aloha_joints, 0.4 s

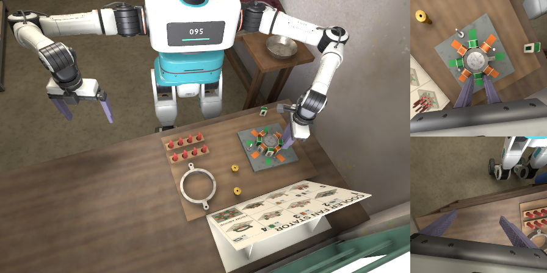R joints 115 81 -96 115 -78 105 -134, 360 -390 194, 0 0 -100, 17 98 0, 128. L joints 95 58 -98 97 -88 85 -66, 478 324 70, 0 0 -100, -97 25 0, 30. Torso joints 306. Base. Camera 898 -137 900, -50 15 -85, 17 98 8
[1.653, 1.014, -1.717, 1.686, -1.535, 1.491, -1.155, 0.23, 2.006, 1.408, -1.668, 2.009, -1.361, 1.839, -2.339, 1.00, 0.306, 0.000, 0.000, 0.000]

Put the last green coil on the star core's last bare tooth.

[1.757, 1.173, -1.707, 1.970, -1.486, 1.577, -0.526, 0.30, 2.005, 1.408, -1.669, 2.010, -1.362, 1.837, -2.339, 1.00, 0.307, 0.000, 0.000, 0.000]
